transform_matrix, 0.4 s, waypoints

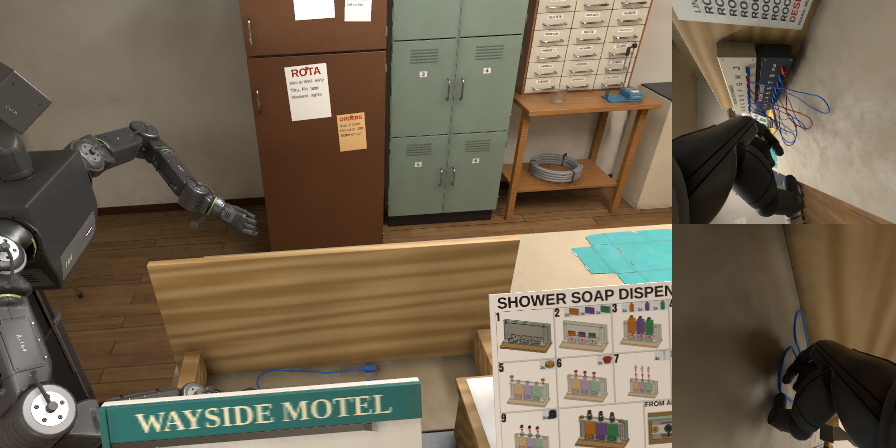R 519 -226 1, 60 -21 -77, 33 94 0, 6, tips 14 26 90, 15 53 91, 5 37 63, -8 34 56, -18 33 50. L 470 302 187, 56 47 -68, -64 77 0, 16, tips 14 -19 90, 14 -59 92, 5 -36 62, -8 -34 55, -18 -33 50. Base. Camera 704 -975 1019, 1 84 -54, 100 -4 -4
right matrix: -0.727 0.327 0.604 0.519 0.252 0.945 -0.209 -0.226 -0.639 0.000 -0.769 0.001; gripper: 0.006; thumb: 0.014 0.026 0.090; index: 0.015 0.053 0.091; middle: 0.005 0.037 0.063; ring: -0.008 0.034 0.056; little: -0.018 0.033 0.050
left matrix: -0.521 -0.643 0.561 0.470 -0.437 0.766 0.471 0.302 -0.733 0.000 -0.681 0.187; gripper: 0.016; thumb: 0.014 -0.019 0.090; index: 0.014 -0.059 0.092; middle: 0.005 -0.036 0.062; ring: -0.008 -0.034 0.055; little: -0.018 -0.033 0.050
base: 0.000 0.000 0.000

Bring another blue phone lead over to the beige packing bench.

right matrix: -0.725 0.333 0.603 0.520 0.256 0.943 -0.213 -0.226 -0.639 0.000 -0.769 0.000; gripper: 0.000; thumb: 0.015 0.031 0.091; index: 0.016 0.046 0.092; ring: -0.008 0.034 0.055
left matrix: -0.523 -0.642 0.560 0.470 -0.435 0.766 0.472 0.302 -0.733 0.003 -0.680 0.188; gripper: 0.015; thumb: 0.014 -0.020 0.091; little: -0.018 -0.033 0.049
